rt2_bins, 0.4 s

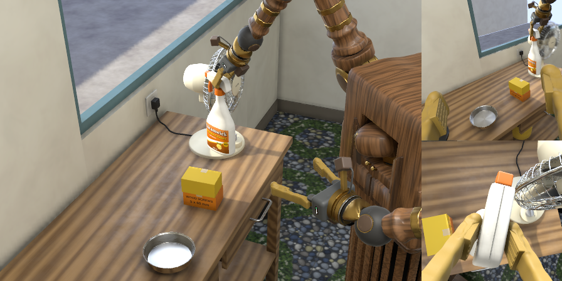R 314 -563 387, 23 -52 -82, -91 -41 0, 23. L 399 91 480, 23 -97 -7, -97 -24 11, 100. Camera 892 954 1190, -28 -80 -53, -94 35 -3

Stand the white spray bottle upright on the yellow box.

0 158 151 128 128 127 163 229 128 128 128 128 128 128 0
